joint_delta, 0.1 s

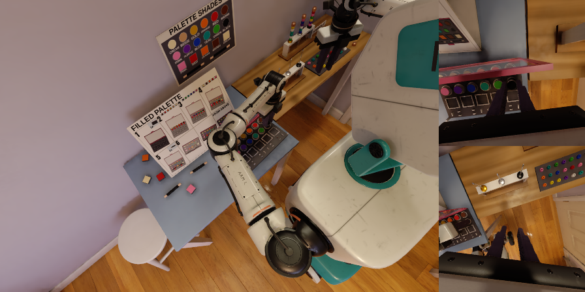R joints 120 67 -99 108 -73 104 -114, 400 -340 232, 0 0 -100, -41 -91 0, 30. L joints 86 -7 -93 71 87 -87 84, 438 -103 46, 0 1 -100, 10 -99 -1, 25. Torso joints 280. Base. Camera 115 289 857, 41 -16 -90, -60 -79 -13

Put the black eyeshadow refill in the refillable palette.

R499501500500500499500500 L498503500502499504498495 B500500500
